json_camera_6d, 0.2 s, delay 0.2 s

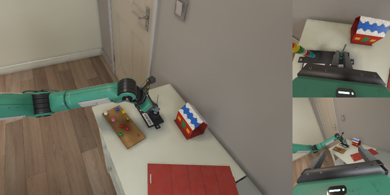R -136 243 247, 23 -56 79, 97 19 -15, 110. L 46 47 881, 58 37 73, 36 69 -63, 14. Base. Camera 737, 7 -69 -72
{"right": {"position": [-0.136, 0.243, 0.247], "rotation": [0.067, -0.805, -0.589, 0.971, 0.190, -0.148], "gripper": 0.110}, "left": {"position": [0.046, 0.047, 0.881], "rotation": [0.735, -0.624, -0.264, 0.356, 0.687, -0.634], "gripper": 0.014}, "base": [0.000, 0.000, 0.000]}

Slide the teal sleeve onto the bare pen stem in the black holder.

{"right": {"position": [-0.136, 0.243, 0.247], "rotation": [0.067, -0.805, -0.590, 0.971, 0.190, -0.149], "gripper": 0.110}, "left": {"position": [0.046, 0.051, 0.885], "rotation": [0.735, -0.624, -0.265, 0.356, 0.687, -0.633], "gripper": 0.000}, "base": [0.000, 0.000, 0.000]}
